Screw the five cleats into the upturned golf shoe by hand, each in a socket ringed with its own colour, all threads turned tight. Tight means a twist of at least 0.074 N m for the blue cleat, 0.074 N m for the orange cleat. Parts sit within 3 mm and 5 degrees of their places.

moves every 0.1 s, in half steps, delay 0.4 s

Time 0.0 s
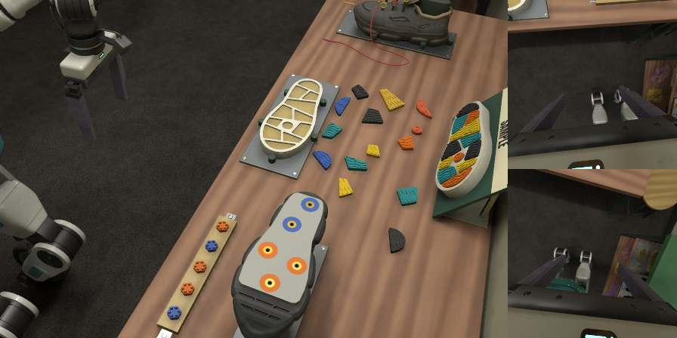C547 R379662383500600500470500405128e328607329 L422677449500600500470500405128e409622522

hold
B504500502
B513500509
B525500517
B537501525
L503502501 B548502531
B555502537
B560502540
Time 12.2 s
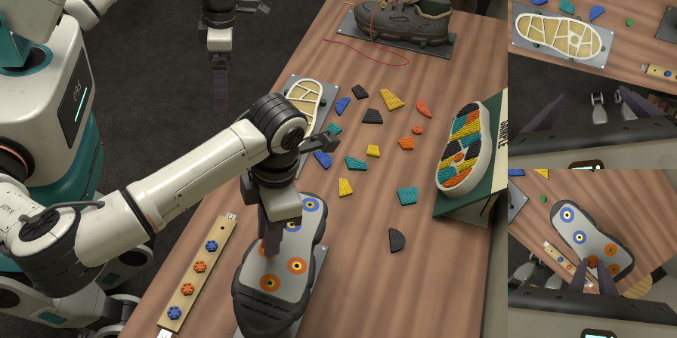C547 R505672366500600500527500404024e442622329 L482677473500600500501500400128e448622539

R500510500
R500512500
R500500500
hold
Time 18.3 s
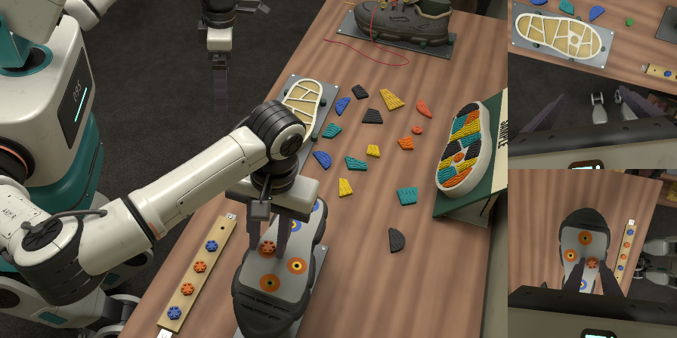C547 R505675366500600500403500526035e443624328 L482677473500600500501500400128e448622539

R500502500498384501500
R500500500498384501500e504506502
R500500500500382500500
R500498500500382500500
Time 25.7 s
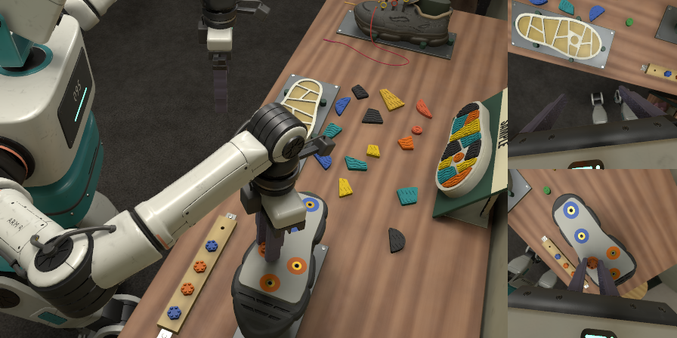C547 R505675366500600500539501408024e445630327 L482677473500600500501500400128e448622539

R500498500500580500500
R500498500500594500500
R500498500500596500500
R500498500500596500500e497488502
R500498500498594501500
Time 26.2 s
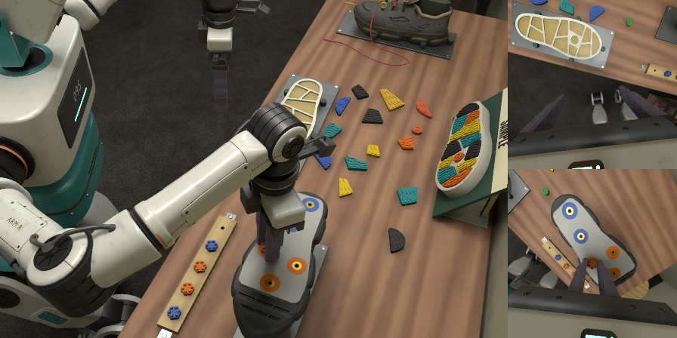C547 R505675366500600500528500404024e445629327 L482677473500600500501500400128e448622539

R500498500498594501500
R500498500500594500500
R500498500500594500500
R500498500498596501500e495486503
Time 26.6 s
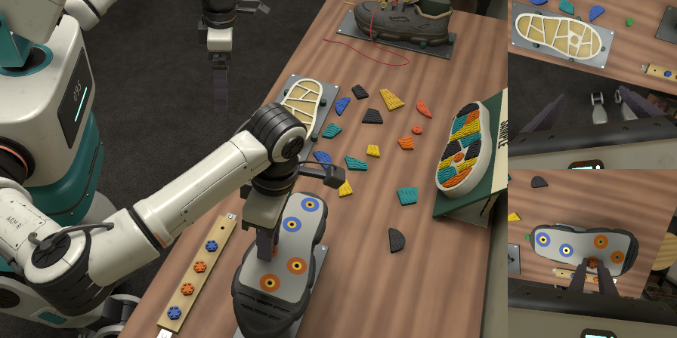C547 R505675366500600500457500410024e444628327 L482677473500600500501500400128e448622539

R500498500500596500500
R500498500500594500500
R500498500500594500500
R500498500500594500500
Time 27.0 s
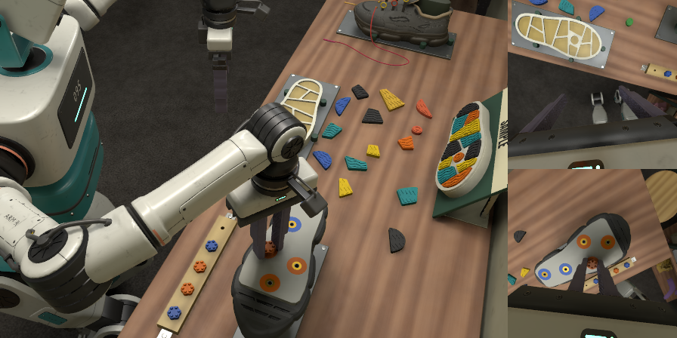C547 R505675366500600500408500460024e444627327 L482677473500600500501500400128e448622539

R500498500500594500500e496486505
R500498500500596500500
R500498500500596500500
R500498500500594500500
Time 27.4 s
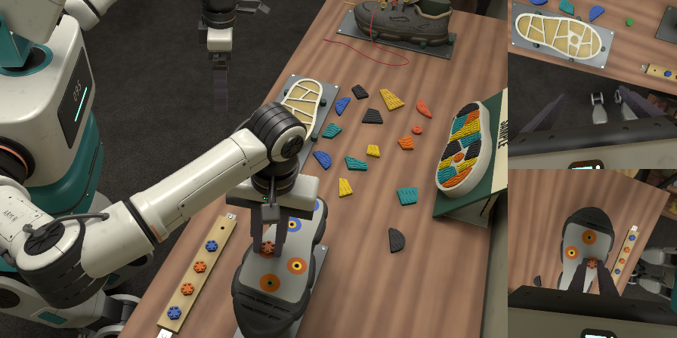C547 R505676366500600500405500532024e443625328 L482677473500600500501500400128e448622539

R500498500500594500500e496486505
R500498500500594500500
R500498500500594500500
R498498501500594500500
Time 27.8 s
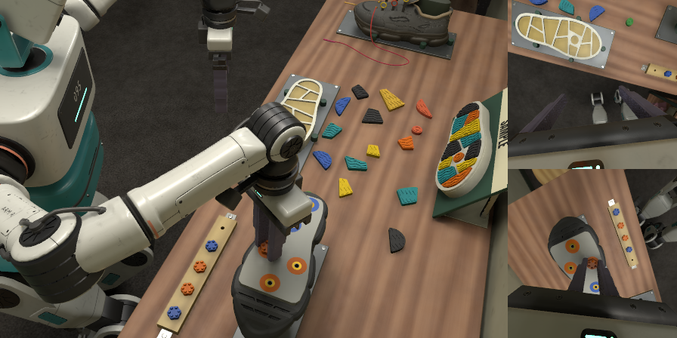C547 R505676366500600500450500587024e442623328 L482677473500600500501500400128e448622539

R498498501500596500500
R498498501500596500500e494482506
R498498501500594500500
R500498500500594500500
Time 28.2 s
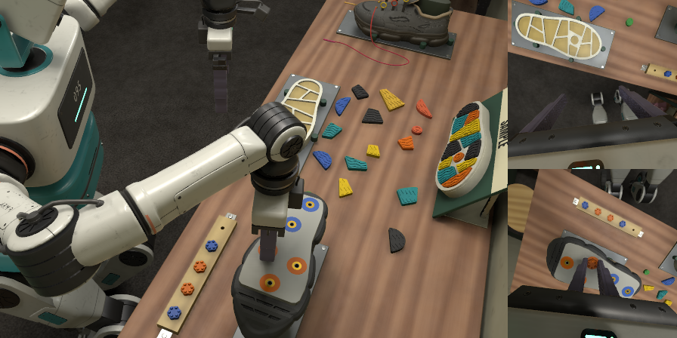C547 R505676366500600500520500598024e441620329 L482677473500600500501500400128e448622539

R500498500500594500500
R500498500500594500500
R500498500500594500500
R500498500500596500500e491480508
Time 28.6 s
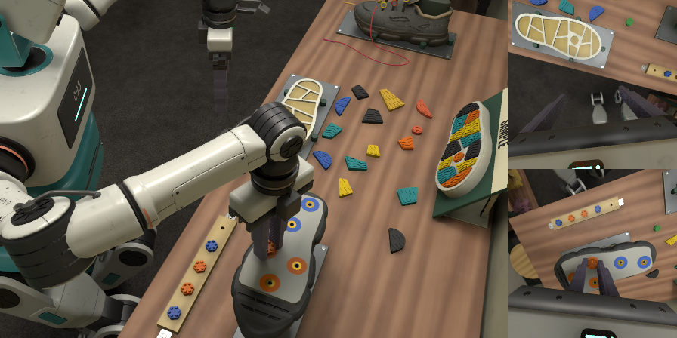C547 R505676366500600500580500560024e440617330 L482677473500600500501500400128e448622539

R500498500500596500500
R500498500499588498500
R500498500500554500500
R500498500500518500500
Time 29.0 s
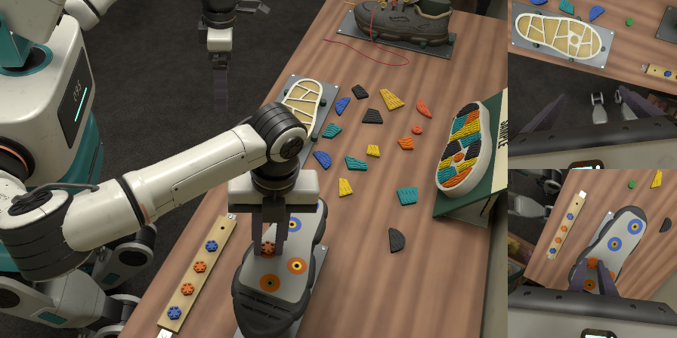C547 R505676366499600500600501492024e440615331 L482677473500600500501500400128e448622539

hold
hold
hold
hold
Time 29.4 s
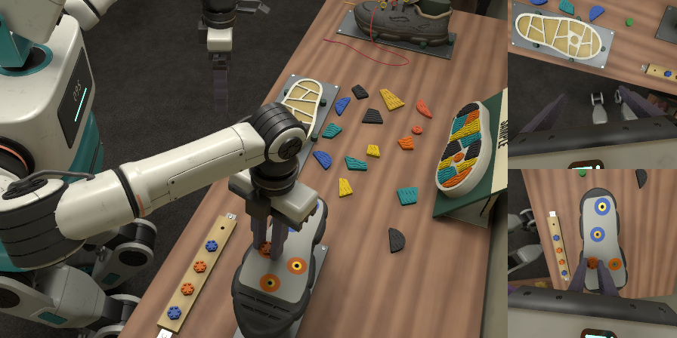C547 R505676366500600500579500439024e439612333 L482677473500600500501500400128e448622539

hold
R500496500
hold
hold
R500496500500500500511
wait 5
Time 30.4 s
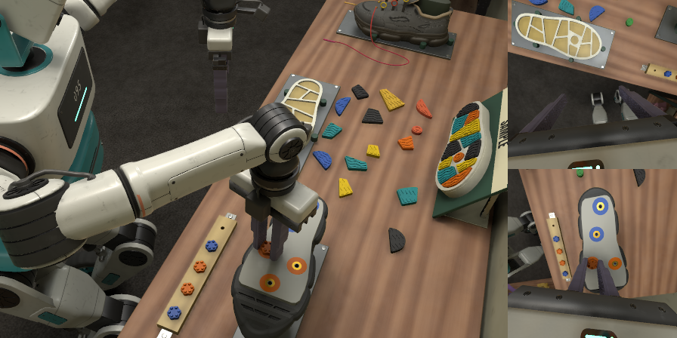C547 R505676366499600500577501436024e439612332 L482677473500600500501500400128e448622539

R500502500500474500500
R498500501500428500500
R500500500500396500500
R500502500500388500500
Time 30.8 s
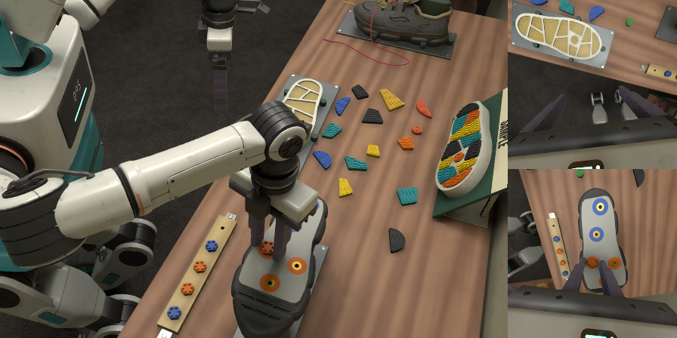C547 R505675366500600500577500437035e438612333 L482677473500600500501500400128e448622539

R500502500500386500500e503512493
R500500500500386500500
R500498500500386500500
R500500500500386500500
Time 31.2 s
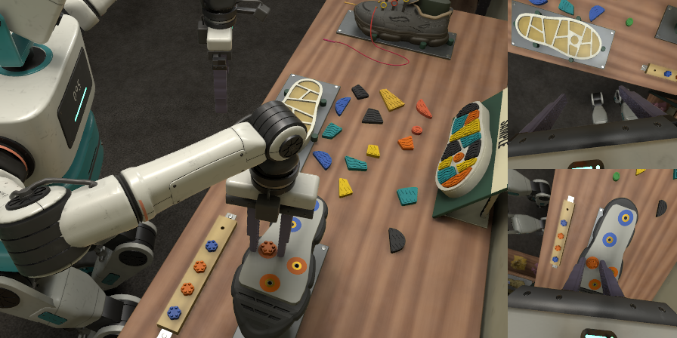C547 R505675366500600500598500479035e439614331 L482677473500600500501500400128e448622539

R500502500500386500500
R500502500500386500500e502510496
R500500500500386500500
R500498500500386500500
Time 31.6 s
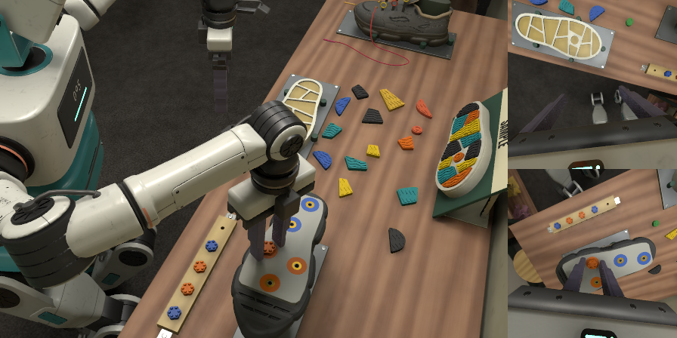C547 R505675366500600500572500569035e441618330 L482677473500600500501500400128e448622539

R500500500500386500500
R500500500500386500500
R500500500500386500500e503508498
R500500500501386502500
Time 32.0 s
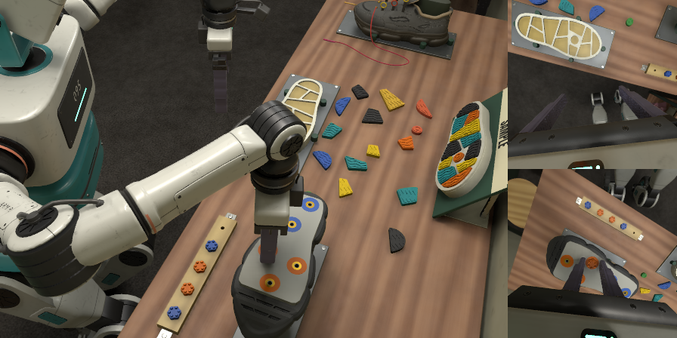C547 R505675366500600500504500600035e442620329 L482677473500600500501500400128e448622539

R500500500501386502500
R500502500500386500500
R500500500500386500500e502506499
R500500500500386500500
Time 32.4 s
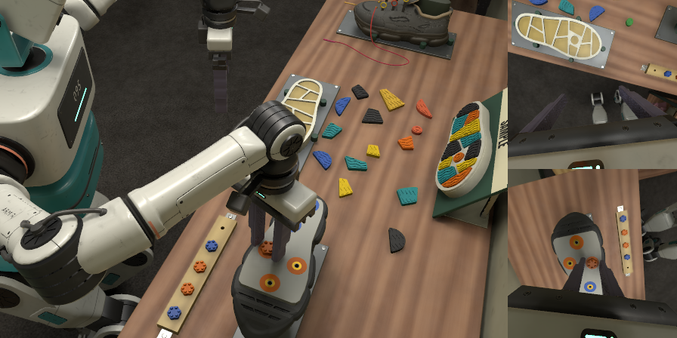C547 R505675366500600500419500559035e443623328 L482677473500600500501500400128e448622539

R500500500500386500500
R500500500500386500500
R500500500500386500500e502506499
R500500500500386500500
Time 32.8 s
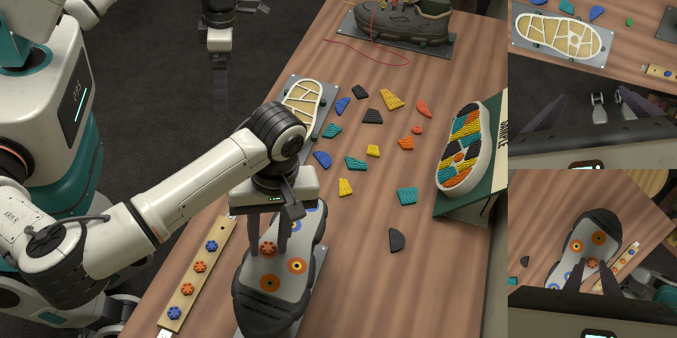C547 R505675366500600500401500487035e444626328 L482677473500600500501500400128e448622539

R500500500500386500500
R500500500500386500500
R500500500500412500481
R500500500500458500500
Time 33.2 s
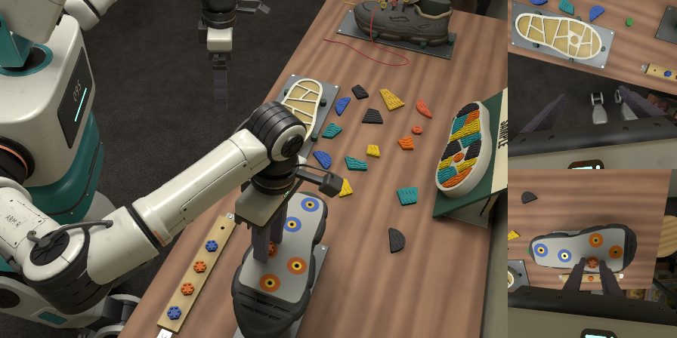C547 R505675366500600500456500410035e444628327 L482677473500600500501500400128e448622539

hold
R500500500
hold
hold
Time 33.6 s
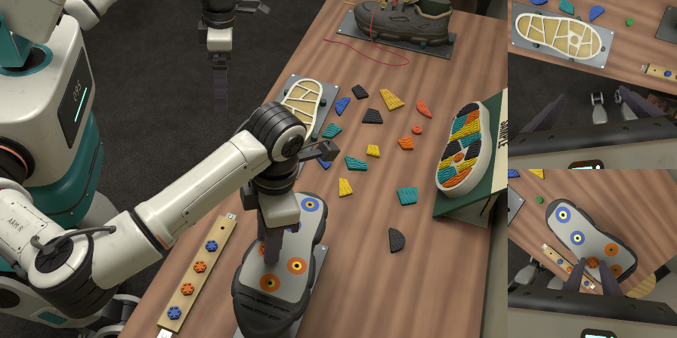C547 R505675366500600500526500403033e445630327 L482677473500600500501500400128e448622539

R500500500498500501490
hold
hold
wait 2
R500502500
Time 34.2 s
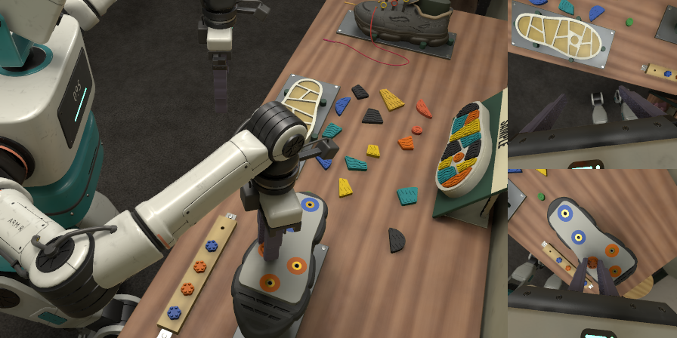C547 R505675366499600500527500404023e445630327 L482677473500600500501500400128e448622539

Re494492499
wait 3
R500502500500542500500
R500502500500584500500
R500502500500598500500
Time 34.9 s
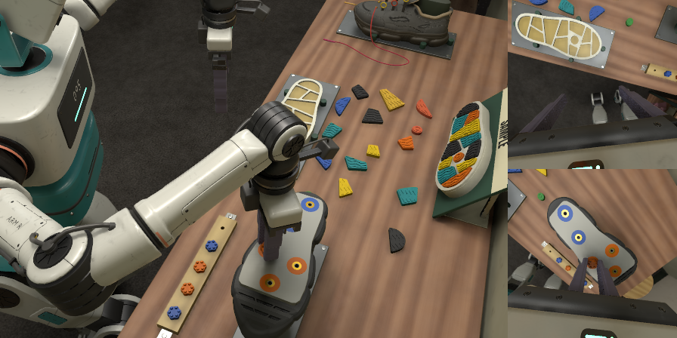C547 R505675366500600500527500404023e445629327 L482677473500600500501500400128e448622539

R500504500500598500500
R500504500500598500500
R499504498500598500500e496488500
R499504498500598500500
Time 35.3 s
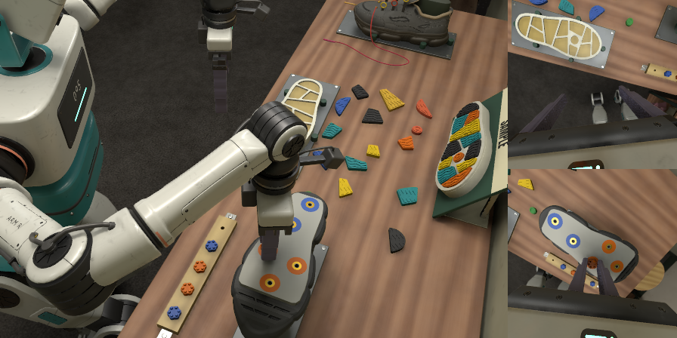C547 R505675366500600500496500400023e445629327 L482677473500600500501500400128e448622539

R499504498498598501500
R499504498498600501500
R500504500500600500500
R500504500500598500500e494488501
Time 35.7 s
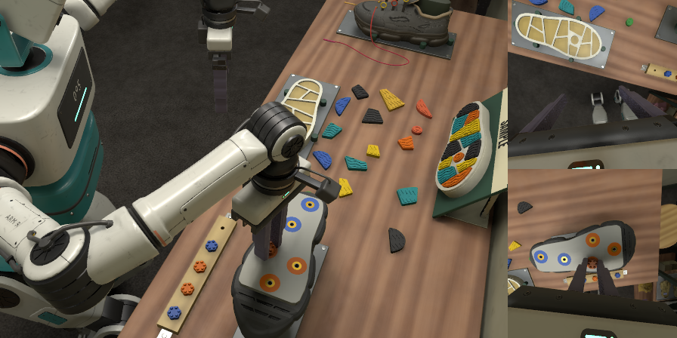C547 R505675366500600500436500424023e444627327 L482677473500600500501500400128e448622539

R499504498500598500500
R499504498500600500500
R499504498500600500500
R499504498500598500500
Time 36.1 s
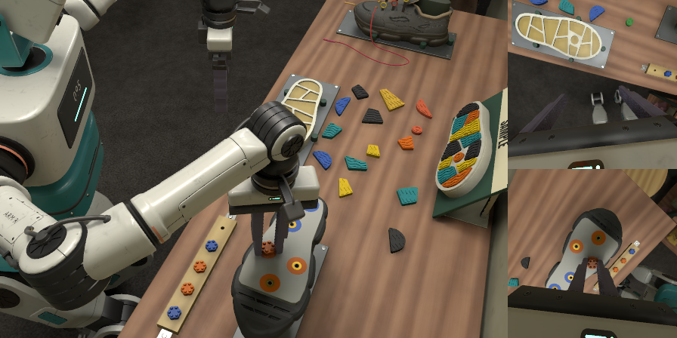C547 R505675366500600500401500489023e444626328 L482677473500600500501500400128e448622539

R498504501500598500500e495486503
R498504501498598501500
R498504501499598503500
R500504500501600502500
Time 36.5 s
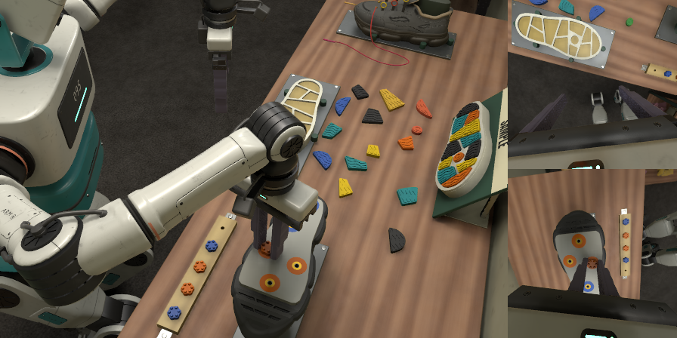C547 R505675366500600500426500567023e442624328 L482677473500600500501500400128e448622539

R500500500500492500500
hold
hold
hold
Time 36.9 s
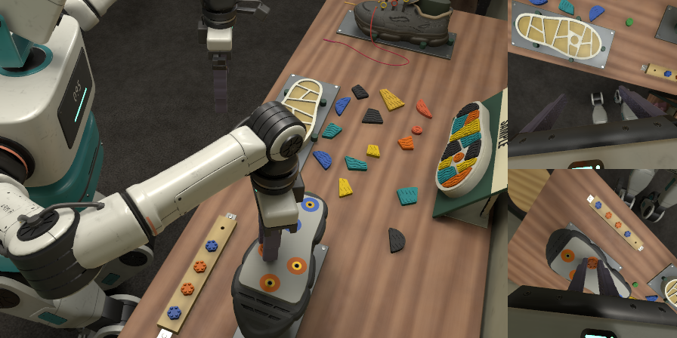C547 R505675366500600500491500600024e442621329 L482677473500600500501500400128e448622539

hold
R500498500499516498500
R500498500499536498500
R500498500500554500500e495488503
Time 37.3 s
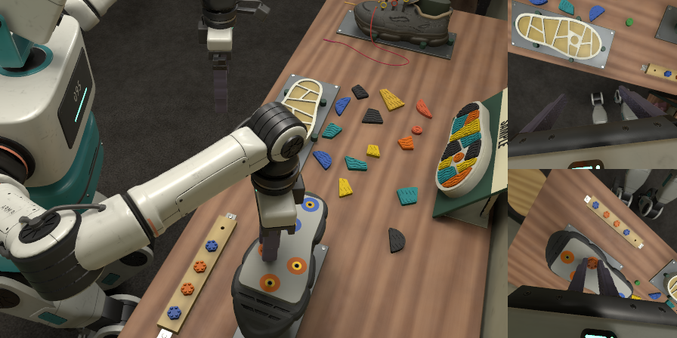C547 R505675366500600500487500599024e442622329 L482677473500600500501500400128e448622539

R500498500500562500500
R500498500499558498500
R500498500499550498500
R500498500500540500500
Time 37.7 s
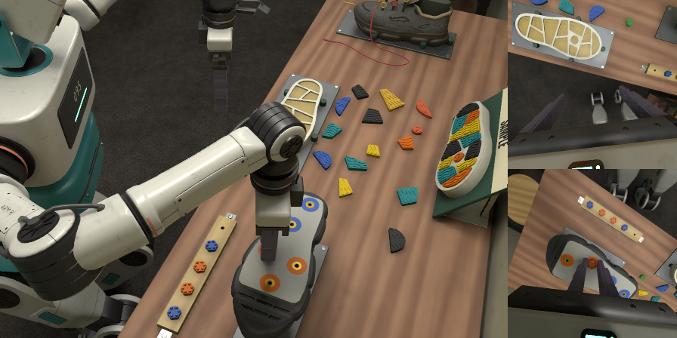C547 R505675366500600500506500600024e442622328 L482677473500600500501500400128e448622539

R500500500500532500500
R500500500500518500500
R500500500500508500500
hold
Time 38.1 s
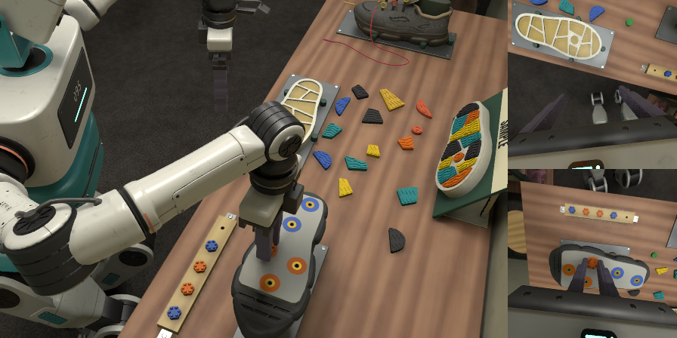C547 R505675366500600500544500590024e441620329 L482677473500600500501500400128e448622539

hold
R500500500500502500514
hold
hold
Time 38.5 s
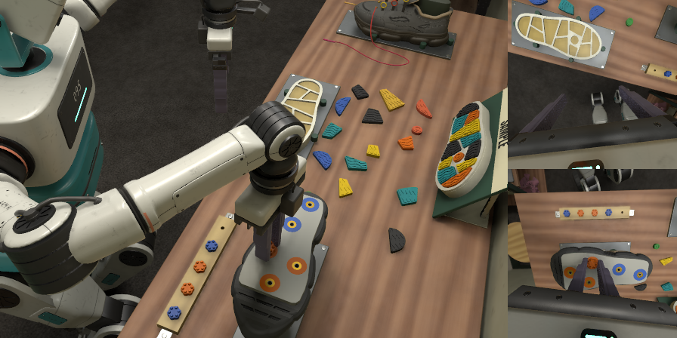C547 R505675366500600500553500585024e441619329 L482677473500600500501500400128e448622539

hold
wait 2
R500496500
R497478502
R490462511500496500500
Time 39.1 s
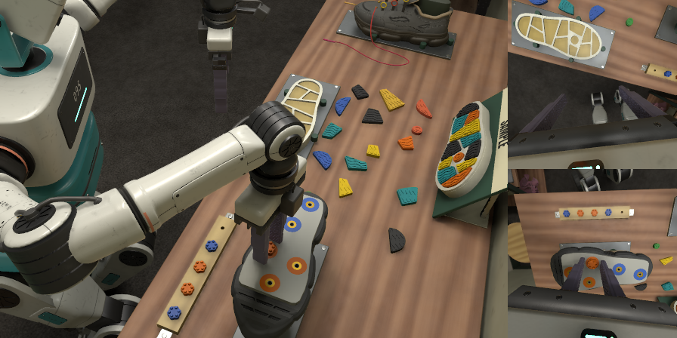C547 R505675366500600500554500584038e441619329 L482677473500600500501500400128e448622539

R468458536500476500500
R442466562500450500500
R423484580500420500500e488484500
R417506586498396501500e497494502
R424542579499386503500e509512499
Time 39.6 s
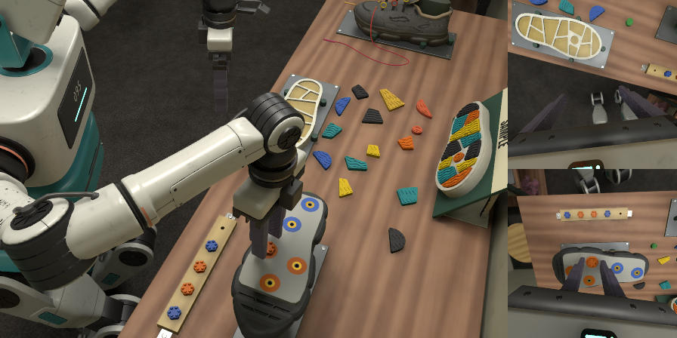C547 R504671367500600500553500585038e441618330 L482677473500600500501500400128e448622539

R439576565499386503500e518530496
R457602545501386502500e524548490
R475618527502390503500e525558487
R488622512502410503500e522556489
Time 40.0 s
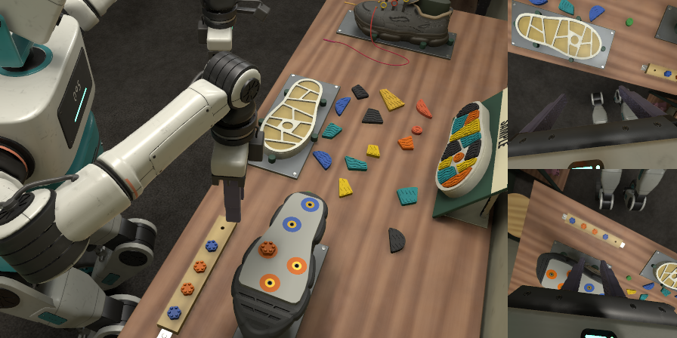C547 R489667384501600499499501600038e438615330 L482677473500600500501500400128e448622539

R496614505501436502500
R498586501502466499500
R500556500502490499500
R500528500
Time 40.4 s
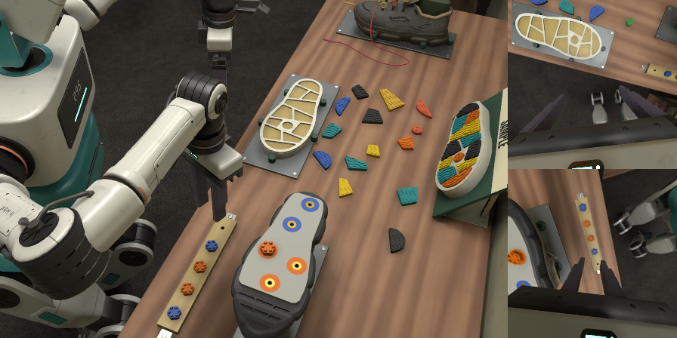C547 R479688394501600499423501564038e443624329 L482677473500600500501500400128e448622539

hold
hold
hold
R501512502
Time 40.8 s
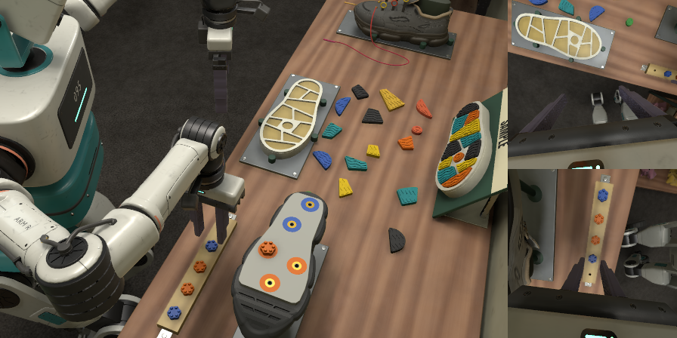C547 R479707395501600500407501538038e446633327 L482677473500600500501500400128e448622539

R501524502501500502500
R501530502
R501528502
R499522503
R500516500
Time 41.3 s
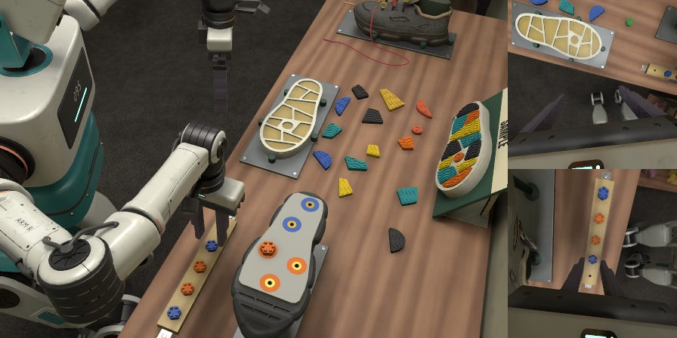C547 R479710395501600500407501538038e447634327 L482677473500600500501500400128e448622539

hold
hold
R500500500500500500478
hold
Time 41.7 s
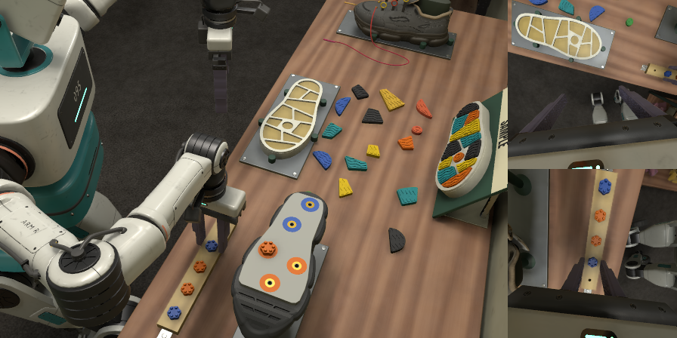C547 R479716395500600500407500538038e448637328 L482677473500600500501500400128e448622539

hold
hold
hold
hold
hold
